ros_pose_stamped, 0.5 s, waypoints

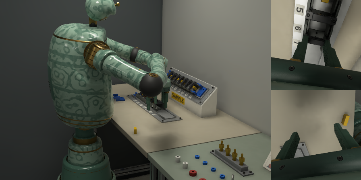R 327 -219 133, 1 1 -100, -98 -19 -1, 76. L 412 64 65, 0 1 -100, 98 18 0, 33. Base. Camera -116 -1941 727, 19 94 -28, 98 -19 0
right_pose: {position: {x: 0.3274, y: -0.2194, z: 0.1326}, orientation: {x: -0.771, y: 0.637, z: -0.002, w: 0.005}}
right_gripper: {position: 0.0758}
left_pose: {position: {x: 0.4122, y: 0.0640, z: 0.0653}, orientation: {x: -0.638, y: -0.770, z: -0.005, w: 0.005}}
left_gripper: {position: 0.0328}
base: {forward: 0.0000, left: 0.0000, turn_left: 0.000}

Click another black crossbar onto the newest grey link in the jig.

right_pose: {position: {x: 0.3272, y: -0.2194, z: 0.1327}, orientation: {x: -0.771, y: 0.637, z: -0.002, w: 0.005}}
left_pose: {position: {x: 0.4113, y: 0.0645, z: 0.0621}, orientation: {x: -0.639, y: -0.769, z: -0.006, w: 0.005}}
left_gripper: {position: 0.0428}
base: {forward: -0.0001, left: 0.0001, turn_left: 0.000}
